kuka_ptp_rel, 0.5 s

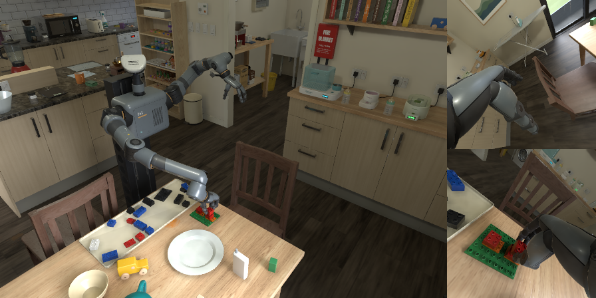R joints 76 33 -79 43 130 -67 -79, 675 -117 63, -2 1 -100, -2 100 1, 25, tips 16 24 123, 25 66 125, 6 66 124, -13 42 57. L joints 97 125 -70 115 -81 78 -151, 433 379 432, 1 0 -100, -97 -26 -1, 96, tips 17 13 122, 29 -106 123, 6 -107 125, -18 -107 121. Torso joints 608. Base. Camera 1450 -943 1106, -54 66 -52, 77 64 0

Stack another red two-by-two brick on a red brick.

R: PTP_REL {A1 -0.49, A2 -0.84, A3 0.40, A4 -1.26, A5 -0.28, A6 -0.31, A7 -1.12}
R: GRIP(10.4)
L: PTP_REL {A1 -0.05, A2 -0.09, A3 -0.07, A4 -0.12, A5 -0.03, A6 -0.06, A7 -0.05}
